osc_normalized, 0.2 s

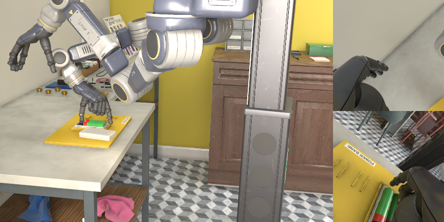R 467 -188 34, 0 0 -100, -99 -14 0, 60, tips 15 -3 124, 14 99 125, 7 44 67, -10 42 58, -22 41 54. L 571 -5 238, 0 0 -100, -100 0 0, 96, tips 15 12 123, 21 -106 124, 4 -106 125, -13 -107 122, -28 -104 102. Base. Camera -172 1125 489, 27 -92 -28, -96 -29 2

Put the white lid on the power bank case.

[0.000, 0.000, 0.000, 0.000, 0.000, 0.000, -0.26, 0.000, 0.000, 0.000, 0.000, 0.000, 0.000, 0.000, 0.005, 0.019, 0.000, -0.009, 0.029, 0.005, -0.006, 0.016, 0.000, 0.000, 0.000, 0.000, 0.000, 0.000, -1.00, 0.000, 0.000, 0.000, 0.000, 0.000, 0.000, 0.000, 0.000, 0.000, 0.000, 0.000, 0.000, 0.000, 0.000, 0.000, 0.000, 0.000, 0.000]
